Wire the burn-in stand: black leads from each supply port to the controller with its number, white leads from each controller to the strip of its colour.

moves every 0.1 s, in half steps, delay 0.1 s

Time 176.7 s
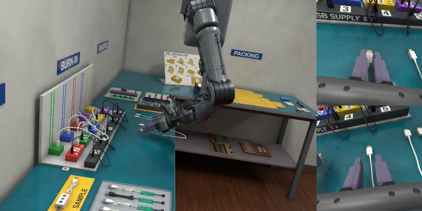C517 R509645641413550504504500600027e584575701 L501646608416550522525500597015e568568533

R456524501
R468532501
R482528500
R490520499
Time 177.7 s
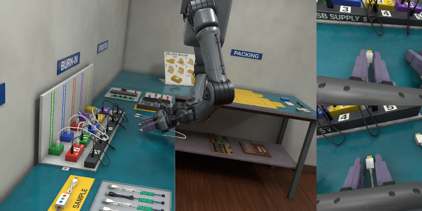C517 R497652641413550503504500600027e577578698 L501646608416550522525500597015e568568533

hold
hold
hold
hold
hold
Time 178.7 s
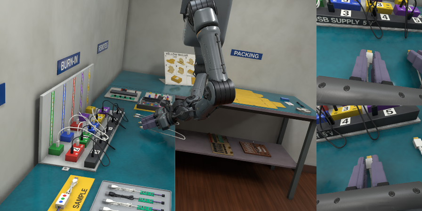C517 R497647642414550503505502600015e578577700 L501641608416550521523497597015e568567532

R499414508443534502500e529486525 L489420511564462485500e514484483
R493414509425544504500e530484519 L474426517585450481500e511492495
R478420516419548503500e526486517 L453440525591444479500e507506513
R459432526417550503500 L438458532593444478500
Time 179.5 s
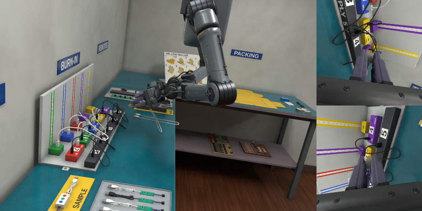C517 R483619651414550503550584521015e586573708 L481619619416550521453413516015e571569537

R423496540415550503500 L424494534593446476500
R421496540413550503500 L424496534593444476500
R423496540413550501500 L424494534593444476500
R423494542416550495500 L424498534591444475500
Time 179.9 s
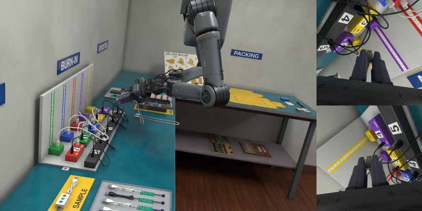C517 R465618661413550503541575448015e582575708 L463618627416550521449441437015e568575551

R421494540418554481500 L426508532578440466500
R421496540421558465500 L428522533561438454500
R419494544432558459500 L441544528533452451500
R421494542446552458500 L460564520509468453500
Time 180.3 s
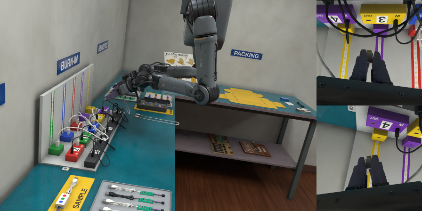C517 R448617670425566504515523404015e573579699 L447621635424564514479496402015e563580575

R430498535468536458500 L477572510499478454500e418500570
R441498530486516460500 L489566507496484457500e416500533
R455496521495504475500 L494548503497492474500e446500514
R474498515 L498528502e481500506
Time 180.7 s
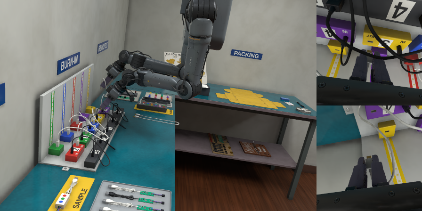C517 R433616678448586502496500400015e548582688 L442636637447585503495500400015e546581592

R495502506 L506516499500500498500
R500502500
hold
hold
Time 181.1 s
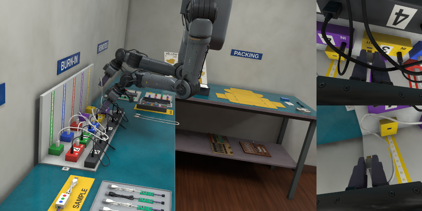C517 R431616679450586502496500400015e543582688 L443639637449586503495500400015e544580592

hold
L500506500
L500512502
L500512502
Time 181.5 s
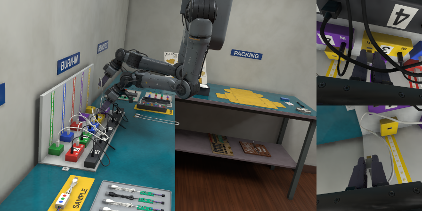C517 R431616679450586502496500400015e543582688 L442640637449586503495500400015e544580592

L502512500
L502512498500500498500
L504516498e493502489
L508528497498500496500e488504481
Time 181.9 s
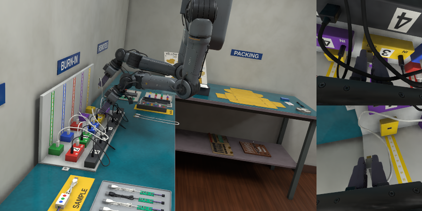C517 R431616679450586502496500400015e543582688 L442641638449586503495501400015e544580593

L513538495499500494500e491502487
R502500502 L513540495
L513526495
L508518497499500494500
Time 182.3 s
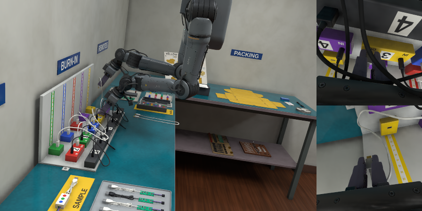C517 R430616679450586502496500400015e543581688 L442643637448585503495501400015e543581590

L504508498498500496500
L502502500498500498500
L500498500
L498496500500500500500
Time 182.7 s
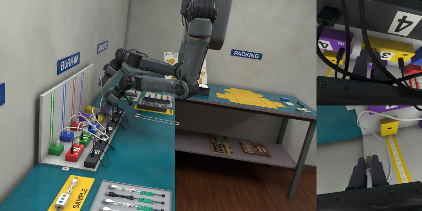C517 R431616679450586502496500400015e543582688 L442643637449586503495500400015e542581590

hold
hold
L500496500500500502512
hold
hold
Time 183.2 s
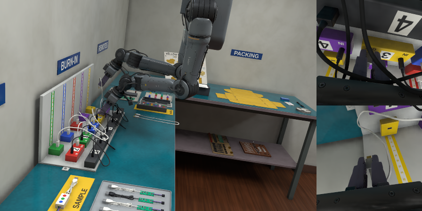C517 R431616679450586502496500400015e543582688 L442643637449586503495500400015e542581590

L498496500500500500500
L500500500
hold
L502498500
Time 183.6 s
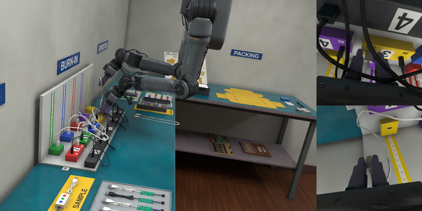C517 R431616679450586502496500400015e543581688 L442643637449586503495500400027e542581590

L506484501
R498500496 L512466499
R494500479 L518438498
R488504459 L525414493
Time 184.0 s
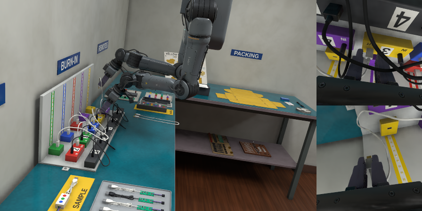C517 R431616679450586502496500400015e543581688 L443639638449586503495500400027e543581589

R483528436 L525410474
R480556421500500502500 L523420456
R486578438e498494460 L517448435
R493588467500500502500e503500490 L510476427
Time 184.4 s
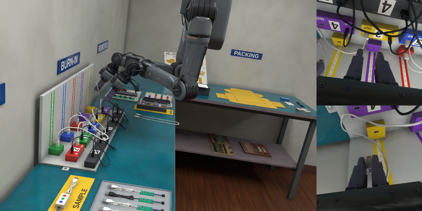C517 R427623666449586502495500400015e539580683 L449620632448586503495501400027e540582582

R499572490e504502500 L504492442
R500544498 L502498462
R498520498 L500500482
L499500494
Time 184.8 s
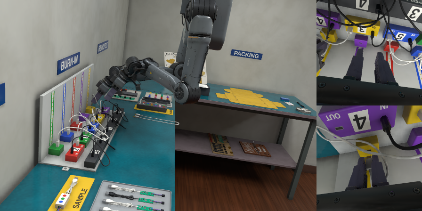C517 R426638662449586502495500400015e539580681 L450617620449586503495500400027e543582573

hold
hold
R502508504
R502514504
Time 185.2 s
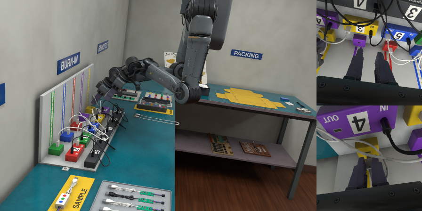C517 R426639661449586502495500400015e539580680 L450617619449586503495500400027e543582572

R502514502
R502510500
R502512500
R506518501500500498500
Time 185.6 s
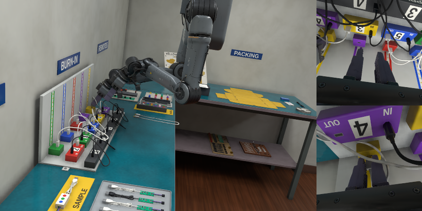C517 R426641662449586502495500400015e540580680 L450617619449586503495500400027e543582572

R510528501501500494500
R514538503e495502508
R514536503e495502512
R514528503
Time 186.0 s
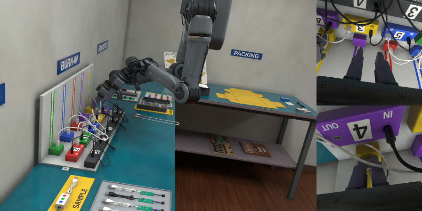C517 R426643662448585502495500400015e540580681 L450616619448586503495500400027e543582572

R510518503
R506508503500500496500e491502511
R502502502e493502513
R500498502500500498500
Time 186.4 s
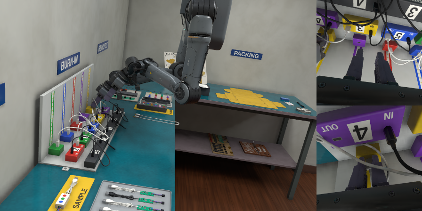C517 R426643662448585502496500400015e539581683 L450617619449586503495500400027e543582572

R498496502
hold
hold
hold
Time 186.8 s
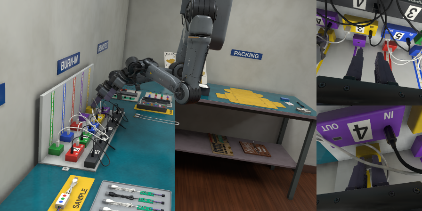C517 R426643662449586502496500400015e538581683 L450617619449586503495500400027e543582572

R500496502500502502512
hold
R500496502502500502500
hold
hold
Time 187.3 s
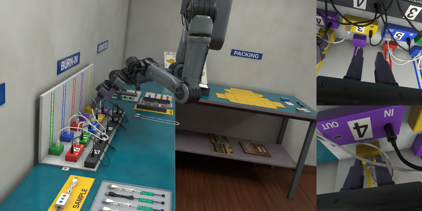C517 R426642662448585503495500400027e539581683 L450616619449586503495500400027e543582572

hold
R502492498 L504502498
R508474499 L514502499
R516448500503498510500 L528506497499502510500
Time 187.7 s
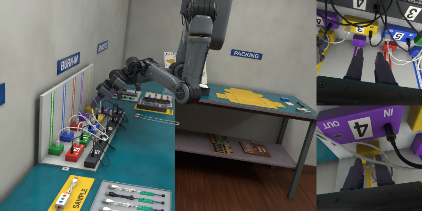C517 R426641662448585503495500400027e539581684 L451617619449586503495500400027e543582572

R526420499507494529500 L543508496499508524500
R546412499524478541500 L557512496502512534500
R565418495550456543500 L559510498504514541500
R579442494572442540500e554496596 L554508502493528546500
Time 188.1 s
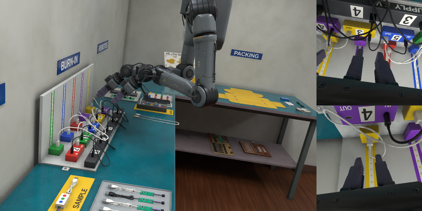C517 R434624662430571506507514401027e549582692 L461619618433574506489499401027e559580563

R595474496587440533500 L554510502471546549500
R607496493592442522500 L557516498445558544500
R611508496594442506500 L555518498426560534500
R607514497595444496500 L549520497415558527500
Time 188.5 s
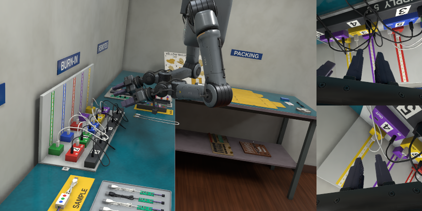C517 R456618660414551508537572441027e561580711 L473622618417552517460463416027e568573544

R605522497595446492500 L548522499409556523500
R603532495595446492500e551484511 L551524497408554518500
R599544494595446492500e560484500 L549528497408554518500
R595556496593446492500e553484496 L546528499410554519500
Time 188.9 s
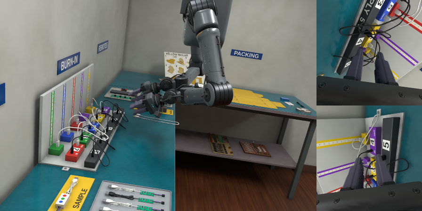C517 R479624659414550508551583522027e571577717 L484627617415550518447417482027e568570538

R587564495593446492500e543488493 L547530497410554519500
R581566499593446492500e536490488 L546530499408554518500
R575562496593446492500e519494488 L546530499408554518500
R561550496581452493500 L544528501409554521500
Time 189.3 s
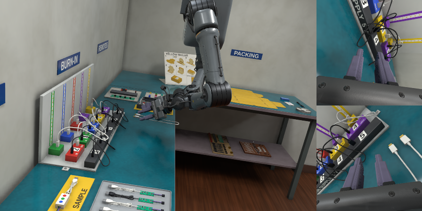C517 R498638658414550509531539587027e581574715 L495633617416550518469426559027e566570537

R536532498561464494500 L540526498409554521500
R518516500536480498500 L532520497420546516500
R506506501514492499500 L522514498438534512500
L512508501463522508500
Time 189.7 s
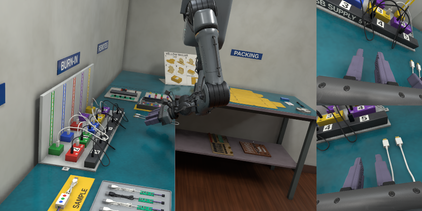C517 R506644657414550508510500600027e581574713 L503638616415550518507476597027e566571538

L502504502486510502500
R500500500
L500500498500500500500
hold
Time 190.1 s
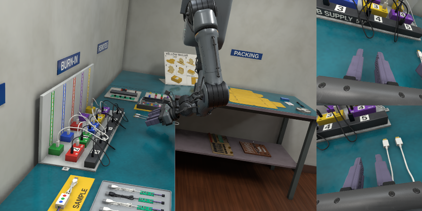C517 R506644657414550508510500600027e581574713 L504639616415550518514488598027e565571539

B500496500
B500484500
R500500504 B500468500
B500458500
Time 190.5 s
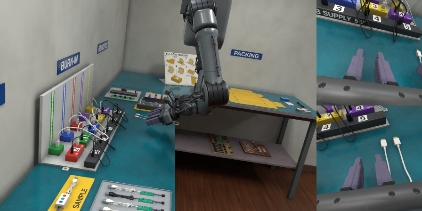C517 R506644661414550508510500600027e581574716 L504639619415550518514488598027e566571541

B500458500
B500468500
B500484500
hold
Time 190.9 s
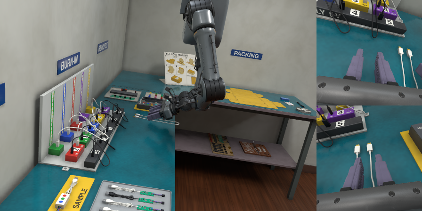C517 R507644679414550508510500600027e582574733 L505639638415550518514487598027e566571558

hold
hold
hold
hold
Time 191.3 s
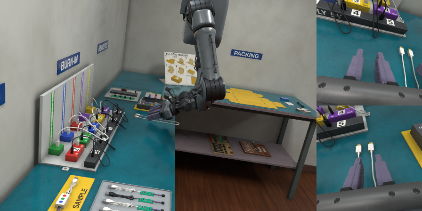C517 R507644678414550508510500600027e582574734 L505639637415550518514488598027e566571559

hold
R474502503
R447504508
R437506509
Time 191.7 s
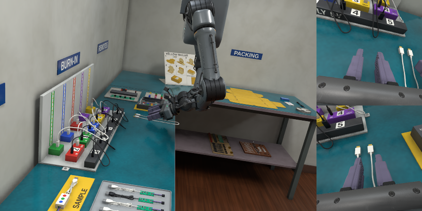C517 R503645679414550509510500600027e581575734 L505639637415550518514488598027e566571559

R443512506
R455524505
R468532503
R482528502
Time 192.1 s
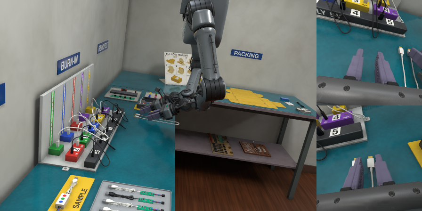C517 R491649680414550508510500600027e574577734 L505639637415550518514488598027e566571559

R492520499
R498510500
hold
R500502502500500498473
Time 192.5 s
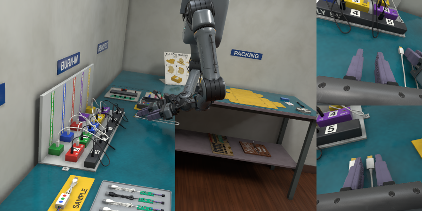C517 R490652680414549508510500600027e572578732 L505639637415550518514488598027e566571559

hold
hold
hold
R500502500
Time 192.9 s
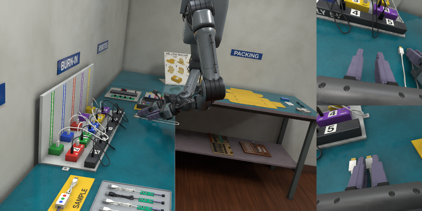C517 R490652680414550508510500600015e572578732 L505639637415550518514488598027e566571559

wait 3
R504484502 L500504518498500500500
R509466513500498500500 L502508542494500501500
R517456548500492500500 L501512581492500501500
R524452581500484500500 L501516607492498501500
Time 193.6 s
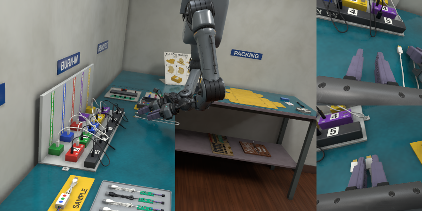C517 R490648681414550508509500600015e573577735 L505640641415550517514490598027e567573564

R524456593500480502500 L500518611492498501500
R523464583500480502500 L502516597492500501500
R516476554500484500500 L501512564492500501500
R509488531500486500500 L500506538492500499500
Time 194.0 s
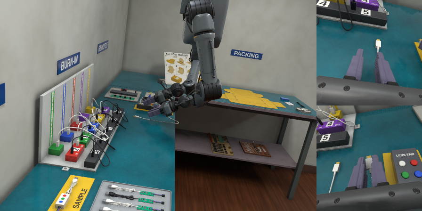C517 R496639700414550496496500600015e575566762 L506644664414550514514496599027e569578588

R505496513 L499502514496500500500
L500502502
hold
hold
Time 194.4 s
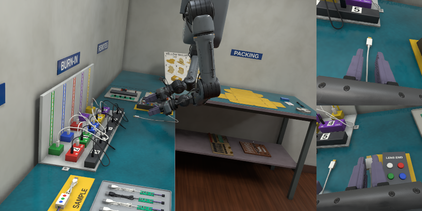C517 R497637704414550491489500599015e574561769 L506645669414550512513500599027e570578595

hold
L473500505
L449502509
L437504509
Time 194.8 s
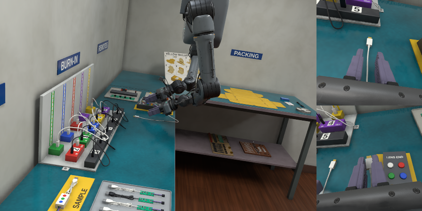C517 R498637704414550491489500599015e574561769 L504645669414550512513500599027e568579596

L443510510
R500500500500498500500 L455524507
L468534503
L482528502
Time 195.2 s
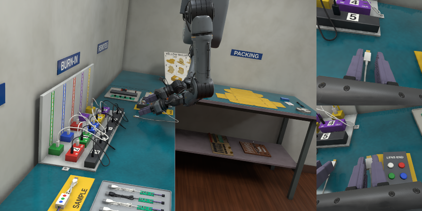C517 R497637704414550491489500599015e574561769 L491648671414550512513500599027e562580599

L492518501
L498510500
hold
hold
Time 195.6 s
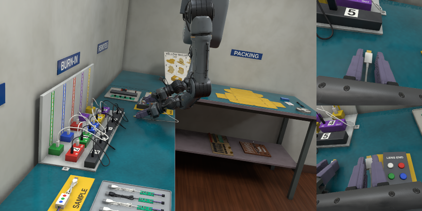C517 R497637704414550490489500599015e574561769 L488652672414550512513500599027e560581601

L500502500500500500473
hold
hold
hold
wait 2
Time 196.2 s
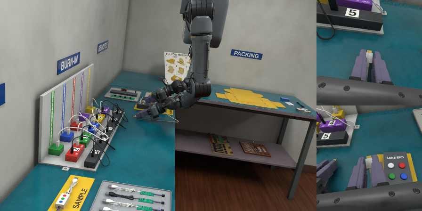C517 R497637704414550490489500599015e574561769 L488652671414550512513500599015e560581601

hold
hold
hold
R500486498 L500486500
R498470496496502500500 L500464498504498498500
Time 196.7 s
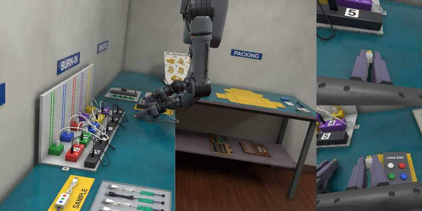C517 R497637704414550490489500599015e574561769 L488652671414550511513500599015e560581601

R495452489480512498500 L501434494521488496500e510500467
R486438484458524496500 L499412492541476494500
R470440477434540493500e500500500 L494402485565460493500
R455450471414552491500 L484406482585448491500
